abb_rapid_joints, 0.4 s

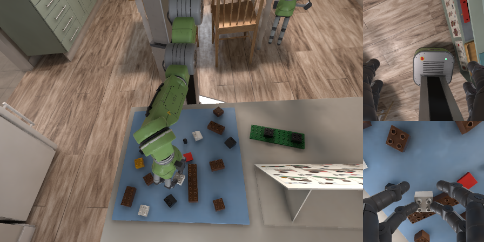R joints 75 4 46 53 134 129 -28, 200 -655 936, 0 -1 -100, 6 100 -1, 39, tips 18 -28 146, 18 28 147, -18 18 145, -18 -17 145. L joints -15 -49 85 74 126 140 -129, 370 117 988, 0 0 -100, 0 -100 0, 126, tips 18 74 147, 18 -74 147, -18 -74 147, -18 74 147. Torso joints 814. Base. Camera 390 -801 1565, -33 45 -83, 90 42 -13
T_ROB_R: MoveAbsJ [75.4,3.7,46.4,53.5,133.7,128.9,-28.2], vmax, fine, tool0;
T_ROB_R: g_MoveTo 39.2;
T_ROB_R: Set_thumb [18.4,-27.6,146.5];
T_ROB_R: Set_index [18.4,27.5,146.8];
T_ROB_R: Set_middle [-18.4,17.6,145.1];
T_ROB_R: Set_ring [-18.4,-17.1,145.1];
T_ROB_L: MoveAbsJ [-15.2,-49.1,84.5,73.5,126.0,140.1,-128.8], vmax, fine, tool0;
T_ROB_L: g_MoveTo 126.1;
T_ROB_L: Set_thumb [18.4,74.0,146.6];
T_ROB_L: Set_index [18.4,-74.1,146.5];
T_ROB_L: Set_middle [-18.4,-74.1,146.5];
T_ROB_L: Set_ring [-18.4,74.1,146.5];
Set_torso [814.1];
Set_base [0.0,0.0,0.0];

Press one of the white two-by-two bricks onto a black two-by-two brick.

T_ROB_R: MoveAbsJ [64.1,-6.2,54.9,58.6,128.5,136.6,-24.5], vmax, fine, tool0;
T_ROB_R: g_MoveTo 39.0;
T_ROB_R: Set_thumb [18.4,-27.5,146.8];
T_ROB_R: Set_index [18.4,28.2,146.8];
T_ROB_R: Set_middle [-18.4,1.7,138.0];
T_ROB_R: Set_ring [-18.4,-1.2,138.0];
T_ROB_L: MoveAbsJ [-15.3,-48.0,82.3,74.7,125.7,140.4,-128.9], vmax, fine, tool0;
Set_torso [818.0];
Set_base [0.0,0.1,0.0];
